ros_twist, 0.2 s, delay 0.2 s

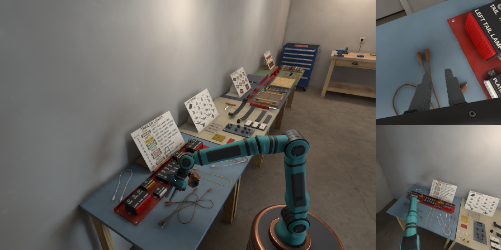R 843 51 933, 46 35 -81, 69 -71 9, 23. Base. Camera 760 895 1859, -3 -87 -49, -100 4 -1

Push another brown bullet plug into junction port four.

twist: {linear: {x: 0.002, y: 0.023, z: -0.016}, angular: {x: 0.09, y: -0.01, z: -0.02}}
gripper: {position: 0.023}
cmd_vel: {linear: {x: 0.000, y: 0.000}, angular: {z: 0.00}}
